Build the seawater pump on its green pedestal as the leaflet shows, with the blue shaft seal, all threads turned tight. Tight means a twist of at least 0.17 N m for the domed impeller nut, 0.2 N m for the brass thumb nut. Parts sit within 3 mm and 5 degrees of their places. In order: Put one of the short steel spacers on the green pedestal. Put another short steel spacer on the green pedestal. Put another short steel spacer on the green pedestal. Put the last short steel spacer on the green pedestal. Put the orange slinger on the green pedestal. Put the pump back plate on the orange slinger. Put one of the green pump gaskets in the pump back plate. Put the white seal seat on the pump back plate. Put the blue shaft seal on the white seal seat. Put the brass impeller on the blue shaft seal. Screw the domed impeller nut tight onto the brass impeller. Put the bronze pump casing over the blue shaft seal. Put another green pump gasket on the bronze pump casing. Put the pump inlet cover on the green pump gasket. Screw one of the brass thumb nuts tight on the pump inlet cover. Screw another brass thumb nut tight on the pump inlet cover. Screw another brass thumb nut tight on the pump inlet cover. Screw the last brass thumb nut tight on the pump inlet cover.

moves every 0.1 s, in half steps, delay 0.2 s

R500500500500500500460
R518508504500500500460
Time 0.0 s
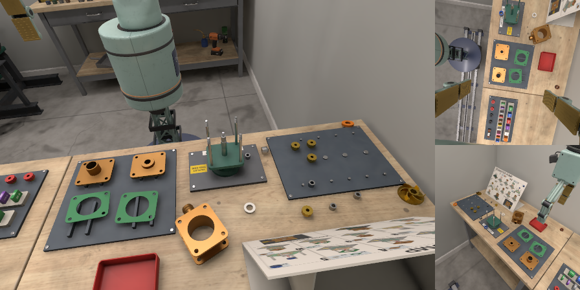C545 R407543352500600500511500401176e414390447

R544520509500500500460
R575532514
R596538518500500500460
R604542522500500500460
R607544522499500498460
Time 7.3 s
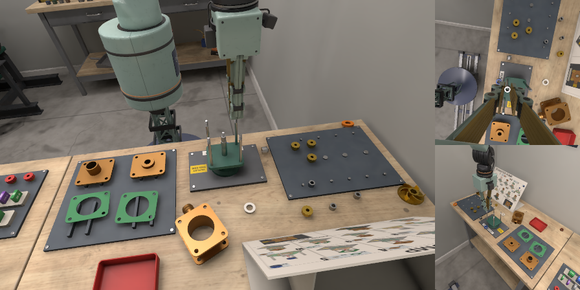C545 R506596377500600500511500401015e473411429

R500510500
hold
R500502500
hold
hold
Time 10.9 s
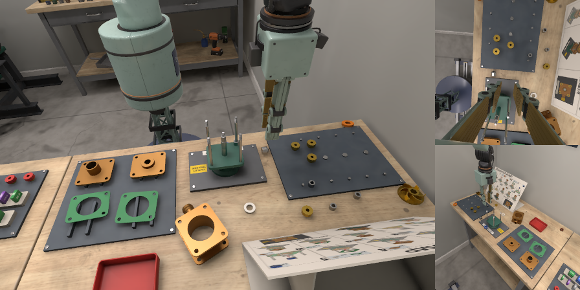C545 R531603361498600502504502400034e491429418

R580568450496506495500
R573570450496506495500
R557566462496504495500
R536556478496504495500
R516536491
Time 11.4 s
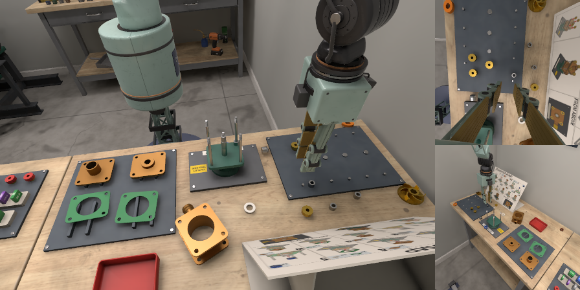C545 R551620348498600502499502400034e505450408

R505516496
hold
hold
hold
R499518498
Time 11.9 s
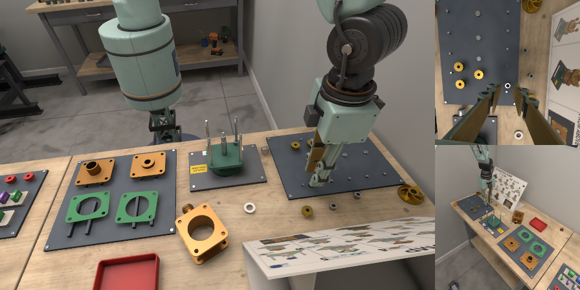C545 R555626346500600501498501400034e506453406

R499536498
R500540500
R502528499
R502514499
R500514500
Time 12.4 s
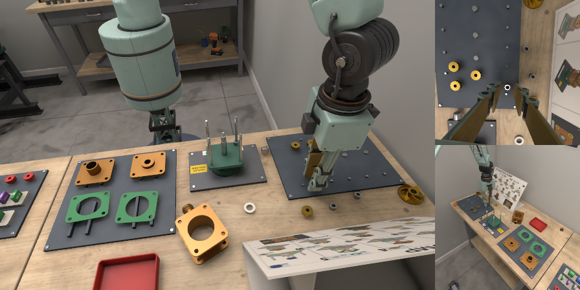C545 R555633346500600501498501400034e508458404

hold
hold
hold
R500500500498500501474
hold
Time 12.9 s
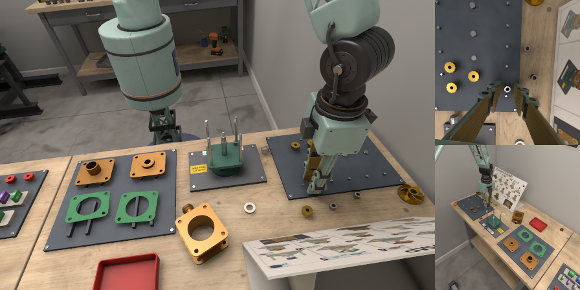C545 R555635346500600500498500400034e508459404

hold
hold
hold
hold
hold
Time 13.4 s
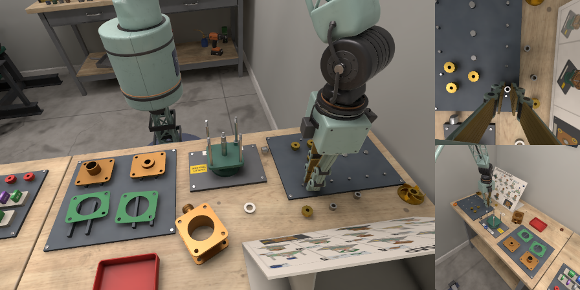C545 R555635346500600500498500400015e508459404

hold
R500474500
R497446500
R484418505
R467412510
R449414516
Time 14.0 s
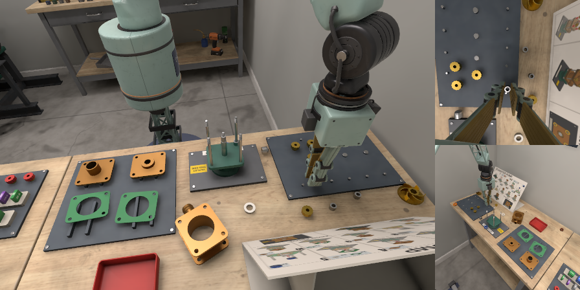C545 R554625346500600499498499400015e505451407

R437420520
R428430521
R422434523
R418440527
R413446528
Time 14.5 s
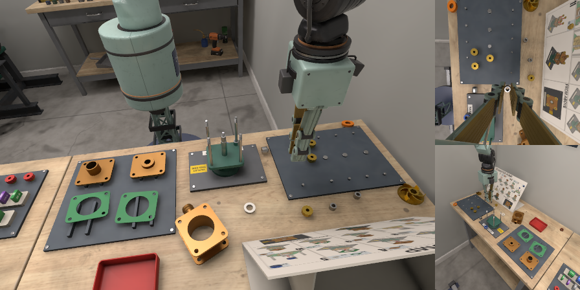C545 R537605351501600498498498400015e491431415

R410452527
R410458527
R415470526
R425482524
R451502514
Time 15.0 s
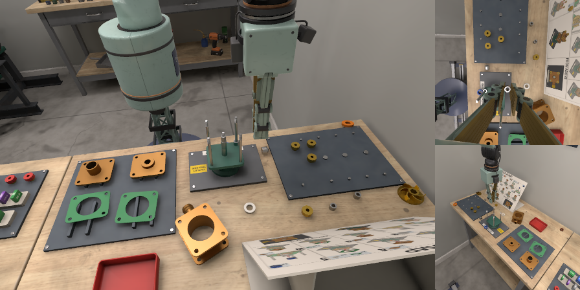C545 R515593358501600498498498400015e475416422

R476516508
R493516500502500503500
hold
hold
hold
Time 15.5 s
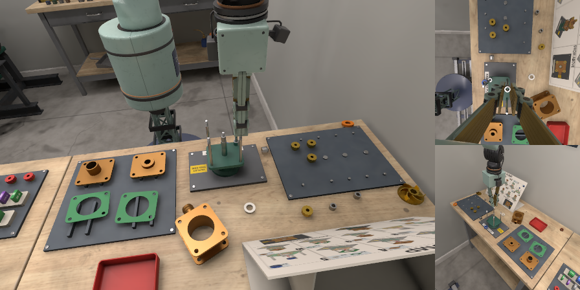C545 R508594360500600500498500400015e472416422

R500502500
R500506500
R500510500
R500512500
R500510500
R500510500
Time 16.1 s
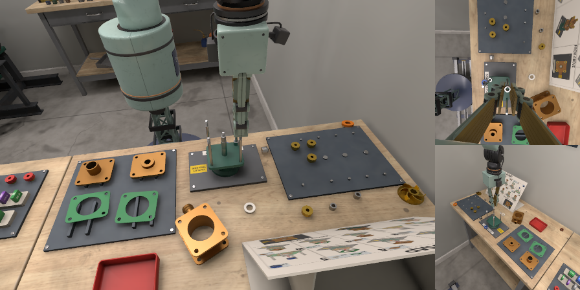C545 R508596360500600500498500400015e473417421

R500508500
R500506500
hold
hold
hold
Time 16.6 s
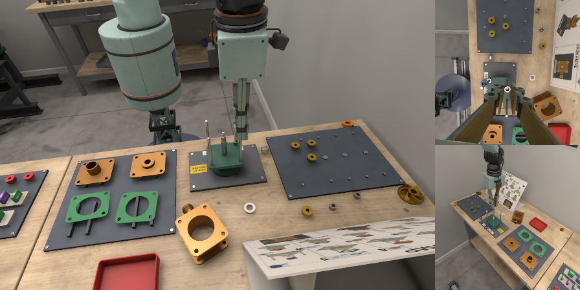C545 R508598360500600500498500400015e473417420

R500528500
R500558500
R500582500
R500584500
R500574500
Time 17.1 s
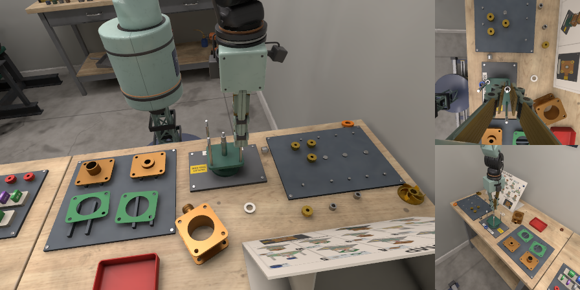C545 R508608360499600501498501400015e477424414

R500562500
R498536501
R500522500
R500508500
hold
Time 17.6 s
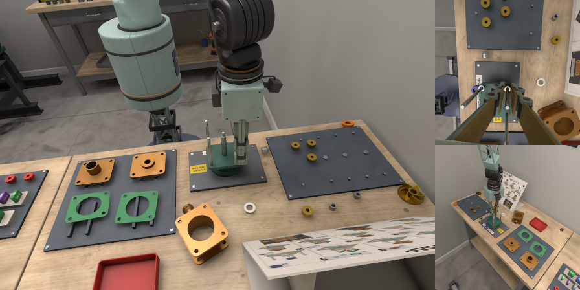C545 R508622360500600500498500400015e481432407

hold
R500500500500500500510
hold
hold
hold
R500496500
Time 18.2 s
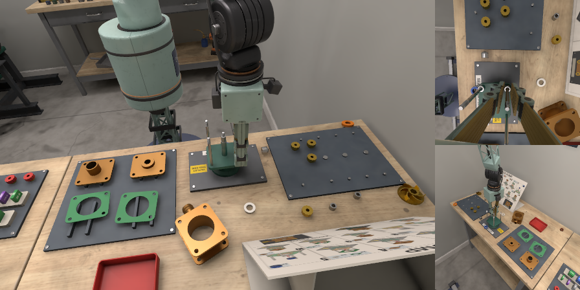C545 R508622360500600500498500400025e481433407

R500472500
R500444500
R500414500
R500402500
R500400500
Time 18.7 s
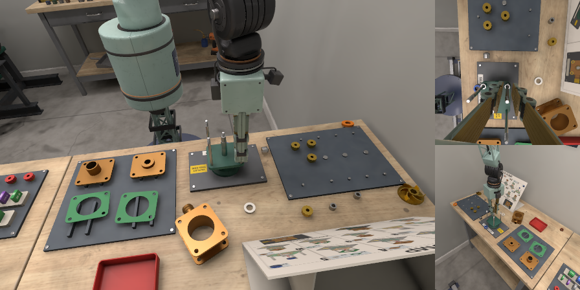C545 R508612360500600499498499400025e478425413

R502412499
R511440494
R523468488503496500509
R548500474501494502500
R568522461501494502500
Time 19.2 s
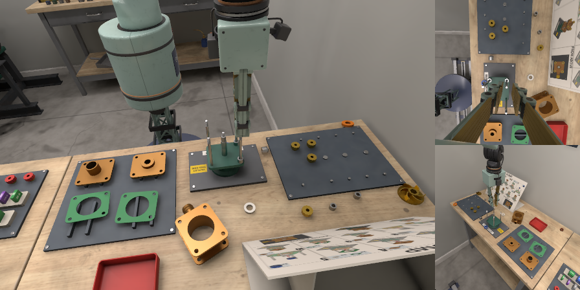C545 R510592359501600499499499400025e473415422

R582538453500496500500
R586546451500496500500
R584550452499496498500
R585554454498496497500
R584556455498496497500
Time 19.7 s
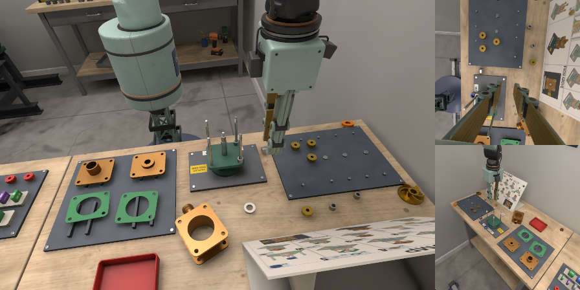C545 R530601347498600501503501400034e487430413

R582558453496496495500
R582562453496496495500
R578560457495496496500
R578564457495496496500
R573566460496496495500
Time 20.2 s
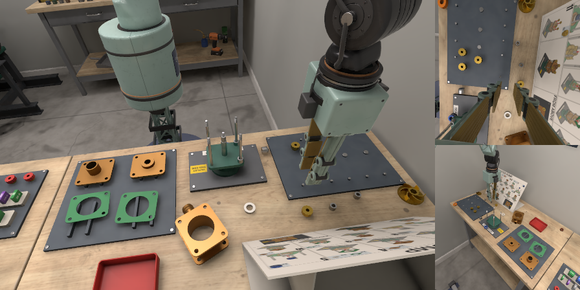C545 R551616336498600502507502400034e501451404

R556558468496494495500
R534544479
R517524490
hold
hold
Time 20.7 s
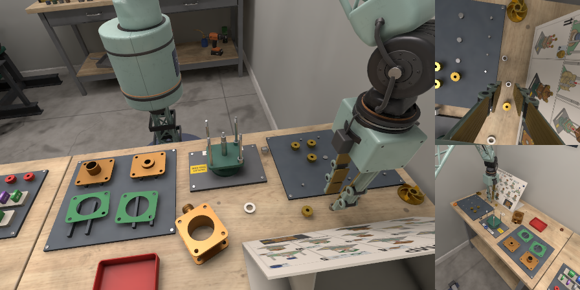C545 R564628329499600501510501401034e509467399

R498500501499498498500
hold
hold
R500516500
R499532498
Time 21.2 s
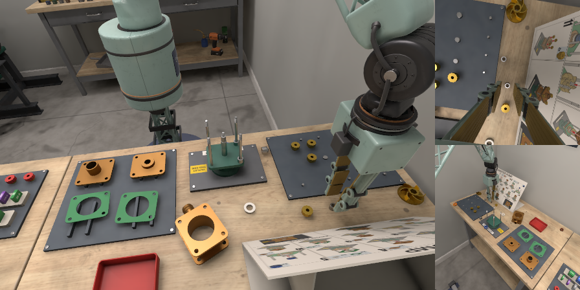C545 R564629329500600500511500401034e509467399

R499538498
R500526500
R500516500
R500514500
hold
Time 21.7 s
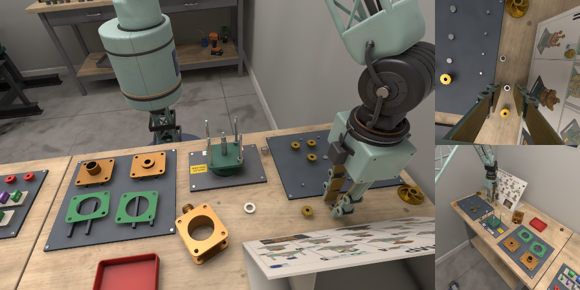C545 R564636329500600500511500401034e510471397

hold
R500500500500500500474
hold
hold
hold
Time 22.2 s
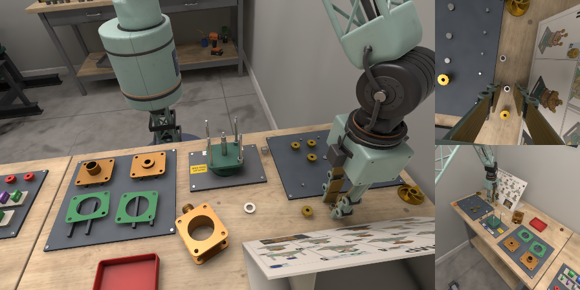C545 R564637329500600500511500401021e510472397

hold
hold
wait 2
R498470501
R494438502
R480408507
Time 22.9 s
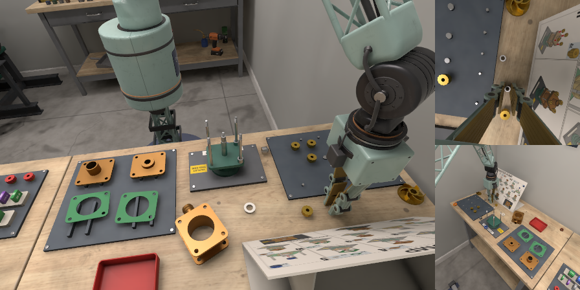C545 R564635329500600500511500401014e510471398

R465404514
R446408521
R430414527
R418428531
R412436533
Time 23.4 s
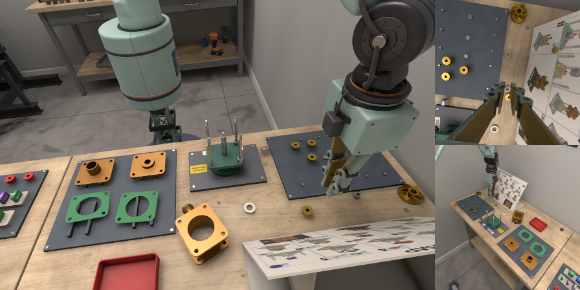C545 R553612333501600499511498401014e500449405

R405446536
R403452538
R402460539
R399464538
R396470541
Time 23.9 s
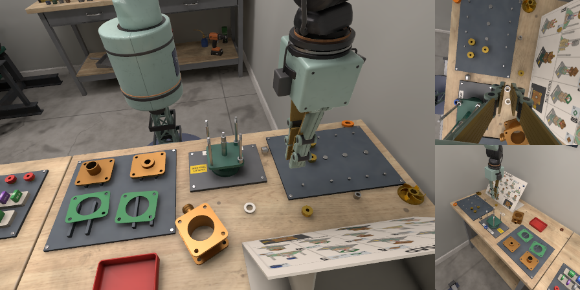C545 R529598342502600499511498401014e484429413

R396474541
R394480539
R394486539
R397494540
R409500536
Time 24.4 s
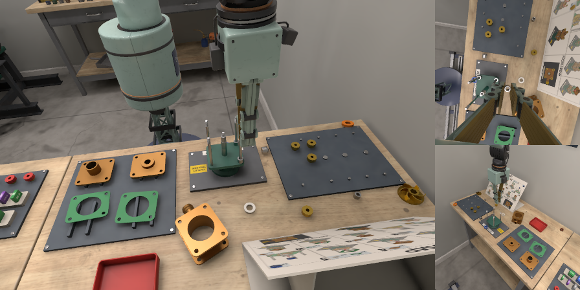C545 R505592351502600499511499401014e467415419

R438512524
R465520514
R488518504
hold
R500500500
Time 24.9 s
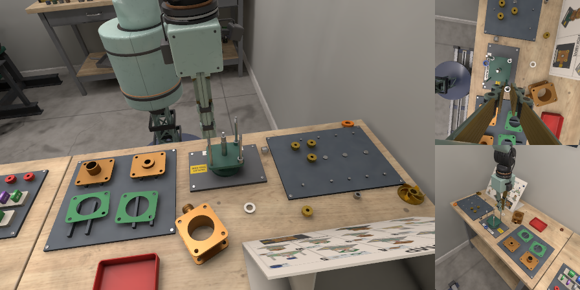C545 R488594358501600500511500401014e460413420

hold
R500502500
R500504500
R500510500
R500512500
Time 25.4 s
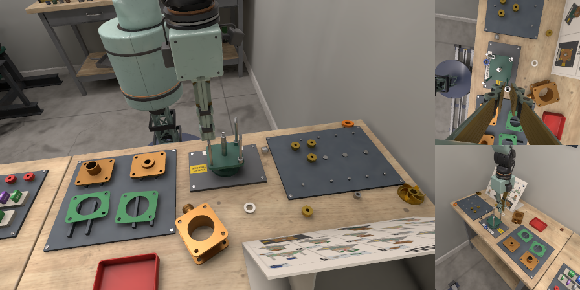C545 R488595358500600500511500401014e461413419

R500510500
R500510500
R500510500
R500508500
hold
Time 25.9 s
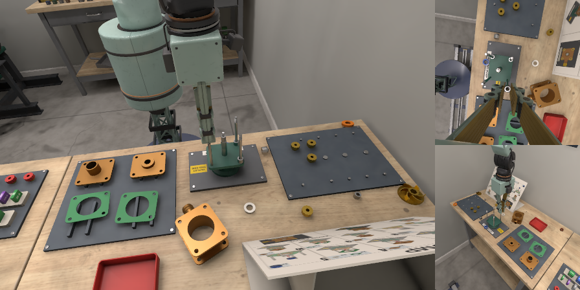C545 R488598358500600500511500401014e462414418

hold
R500528500
R500558500
R500582497
R499584498497500500500
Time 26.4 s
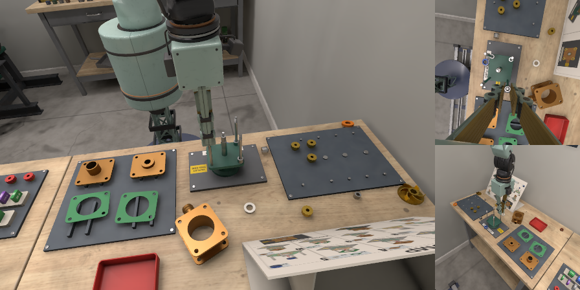C545 R488606358500600501511501401015e463418414

R500574500
R500560500
R500538497
R500522500
hold
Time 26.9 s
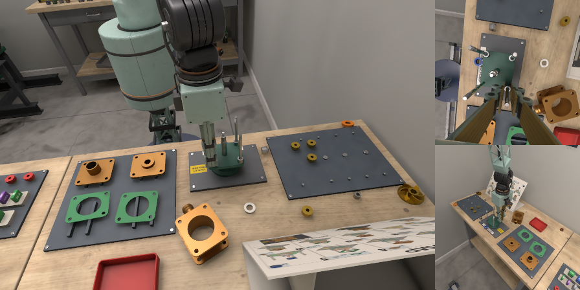C545 R488621358500600500511500401015e468429404

hold
hold
R500500500500500500510
hold
hold
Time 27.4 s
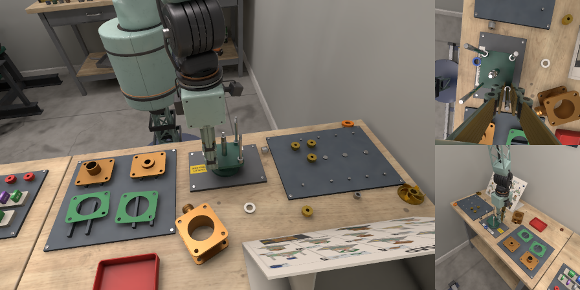C545 R488622358500600500511500401014e468430403

hold
R500494500
R500468500
R500438500
R500408500
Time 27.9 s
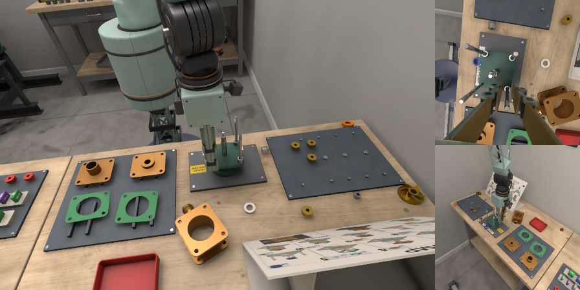C545 R488620358500600500511500401025e467428405

R500394500
R500398500
R502416499503504500500
R509444496503518500500
R521466494503532500500
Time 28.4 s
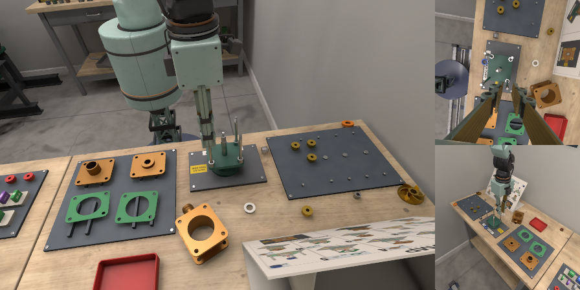C545 R488594357500600499509499400025e461413419

R538484491501538502500
R555496486501540502500
R570508483500540500500
R582514479500538500500
R595522474499538498500
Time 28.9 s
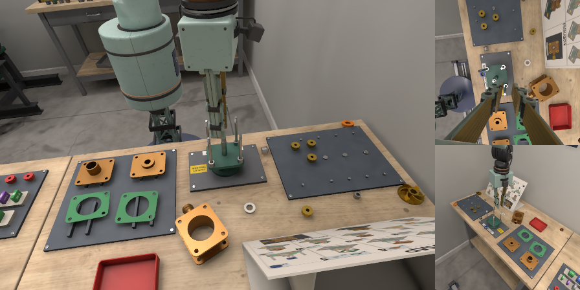C545 R501591354499600500474500404025e466414421

R605530474499538498500
R607534472499538498500
R607538472498536497500
R607542472498534497500
R607542472498532497500
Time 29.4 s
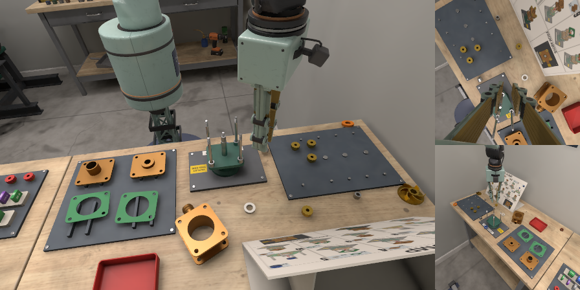C545 R528599348498600501443500418025e484427415

R607544472496532495500
R604546472496534495500
R602546473496534495500
R604548472496534495500
R601550474496536495500
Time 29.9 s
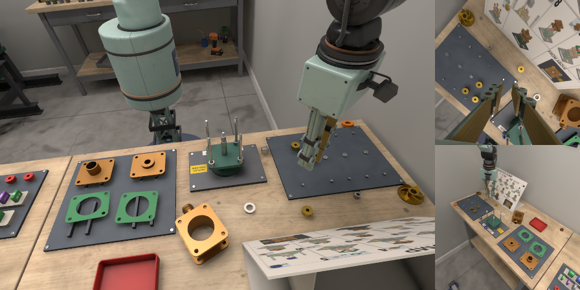C545 R553609341498600501422499437025e501445409

R595550474496538495500
R585548476496540495500
R574544479496540495500
R558538484496538495500
R540534487496536495500
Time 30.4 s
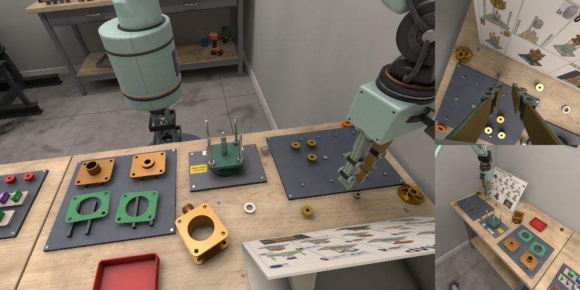C545 R576621336498600501405498468025e516466406

R522528493496528495500
R509524496498518497500
R500516497498510497500
R499506498
hold
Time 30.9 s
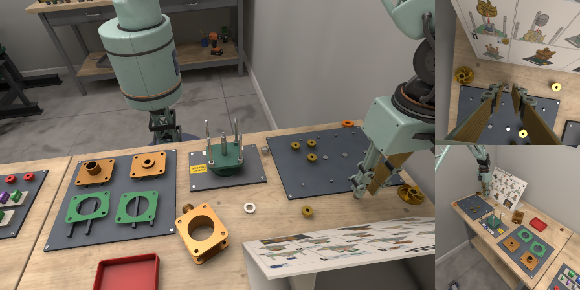C545 R582629334499600500401499490025e519473404

hold
R501520502
R500536503
R501540502
R500526500
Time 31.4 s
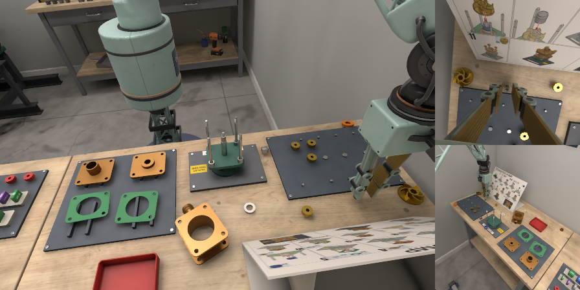C545 R582634334500600500401500490025e520475404

R500516500
R500514500
R500508500
hold
R500500500500500500483
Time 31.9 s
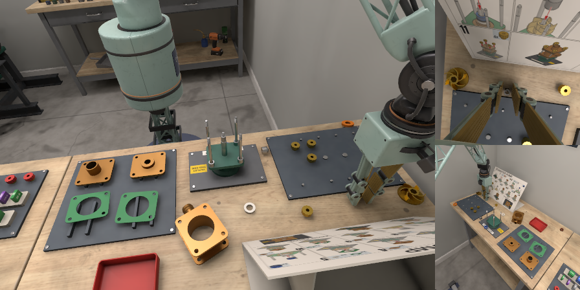C545 R582637334500600500401500490025e521478403

hold
hold
hold
hold
hold
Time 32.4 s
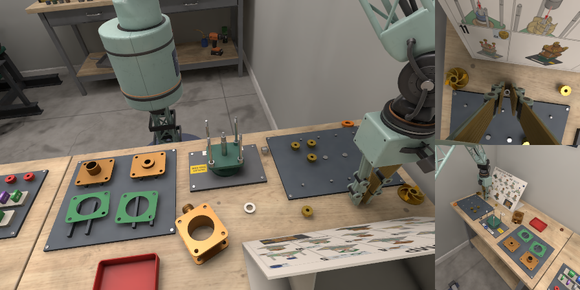C545 R582637334500600500401500490015e521478403

R500472500500498500500
R496440501
R483412508500496500500
R466408515503494500500
R445410524504492502500
R430418527504494502500
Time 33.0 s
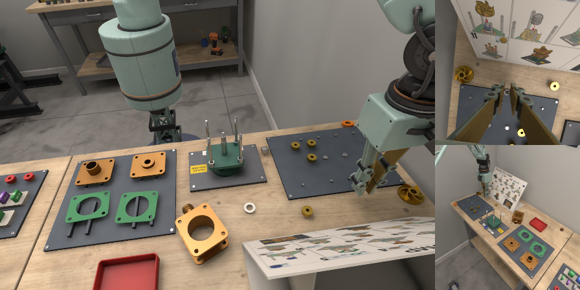C545 R579622336501600499401501487015e516465406

R420432533502494503500
R412442536502494503500
R406450538502494503500
R404456539504494505500
R402462539504494505500
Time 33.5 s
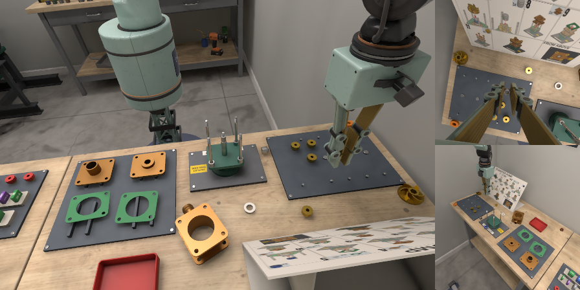C545 R556603345502600498402502480015e501440414

R401468542
R398472541505496504500
R398474541505494504500
R398478541504494505500
R397482542504494505500
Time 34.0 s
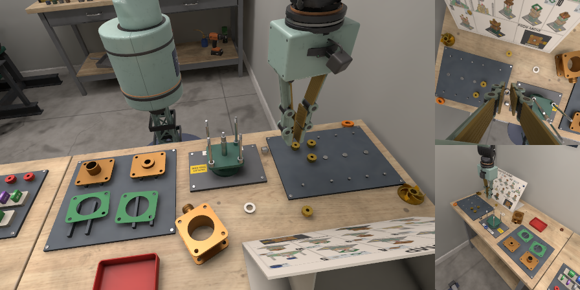C545 R532596354502600499403502476015e485423420

R397484542504494505500
R397488542502494503500
R397492542502494503500
R397494542504494505500
R402500539504494505500
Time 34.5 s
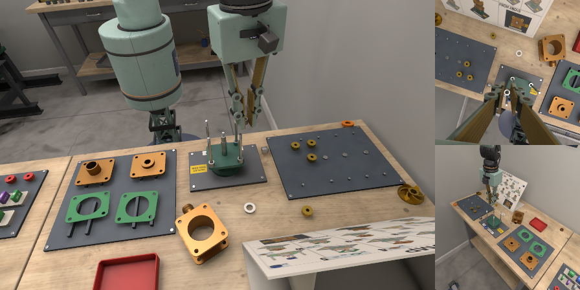C545 R506592365502600499404502471015e470411426

R412506536502492503500
R439516526501492504500
R467520512501494504500
R491516504
R498508501502498503500
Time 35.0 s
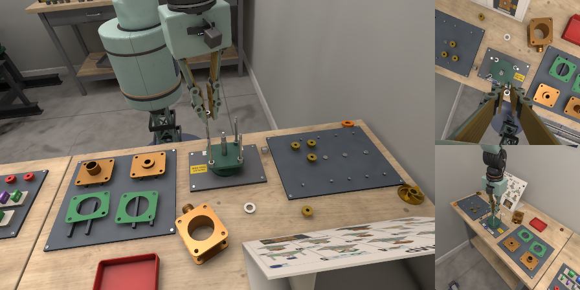C545 R487594373501600499406501465015e461407427

hold
hold
hold
R500504500
R499510498
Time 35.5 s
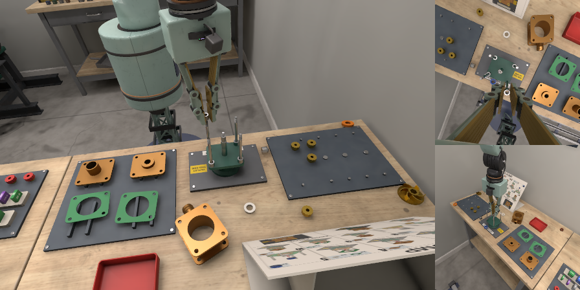C545 R487595373500600500407500464015e461408427

R499512498
R500512500
R500510500
R500510500
hold
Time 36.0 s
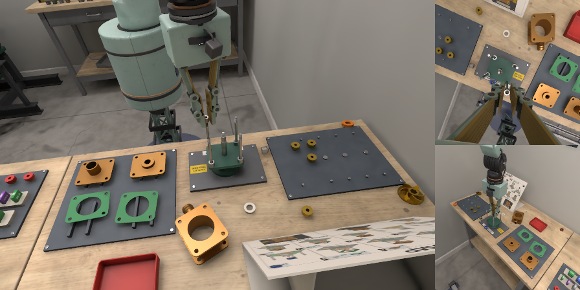C545 R487598373500600500407500464015e462410425

hold
hold
R500528500
R500558500
R500582500
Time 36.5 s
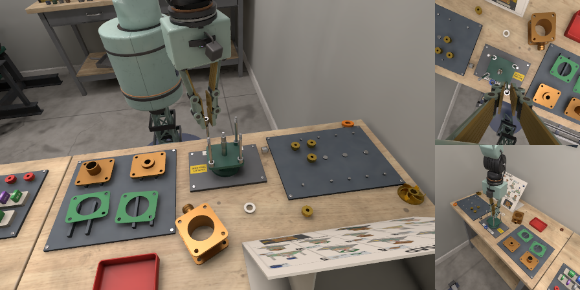C545 R487599373500600500407500464015e463411423

R500584500
R500574500
R500560500
R498538501
R500522500
